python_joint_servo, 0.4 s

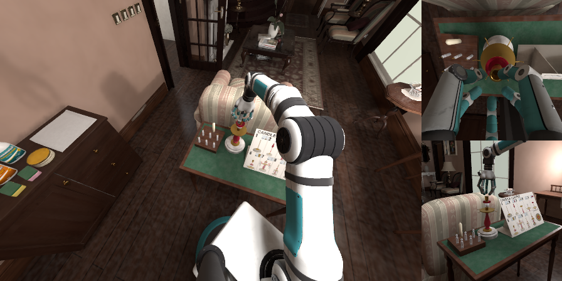R joints -45 47 65 4 64 164, 536 507 1088, 0 9 -100, -51 -86 -8, 42, tips 0 -30 147, 29 -10 147, 15 22 147, -18 25 146, -25 -8 147. Torso joints 771. Base. Camera -6 239 1705, 40 38 -83, 69 -73 0
arm.servo_j([-0.792, 0.815, 1.131, 0.068, 1.125, 2.866])
arm.gripper.move(0.042)
arm.move_thumb(0.000, -0.030, 0.147)
arm.move_index(0.029, -0.010, 0.147)
arm.move_middle(0.015, 0.022, 0.147)
arm.move_ring(-0.018, 0.025, 0.146)
arm.move_little(-0.025, -0.008, 0.147)
torso.move(0.771)
base.move(0.000, 0.000, 0.000)

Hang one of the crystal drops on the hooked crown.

arm.servo_j([-0.799, 0.607, 1.532, 0.327, 0.686, 2.692])
arm.move_middle(0.016, 0.021, 0.147)
arm.move_ring(-0.018, 0.024, 0.146)
arm.move_little(-0.026, -0.008, 0.147)
